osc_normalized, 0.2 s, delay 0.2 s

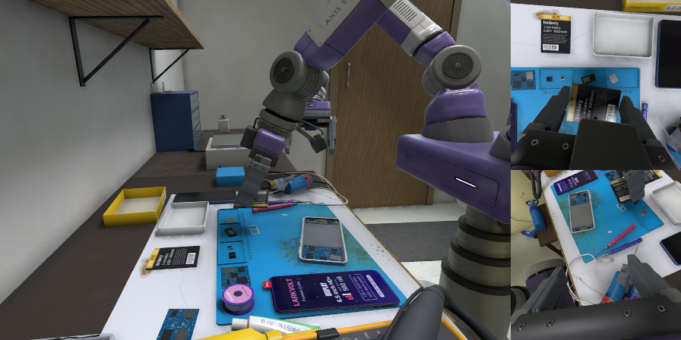R 421 -87 123, 18 64 -74, 96 -27 0, 94. L 580 86 83, 40 -6 -92, -14 -99 0, 79. Camera 605 642 284, -7 -96 -28, -100 8 -2

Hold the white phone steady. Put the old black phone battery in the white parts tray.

[0.000, -0.001, 0.000, 0.000, 0.000, 0.000, -1.00, 0.259, -0.108, 0.000, 0.007, 0.006, 0.075, -0.48]
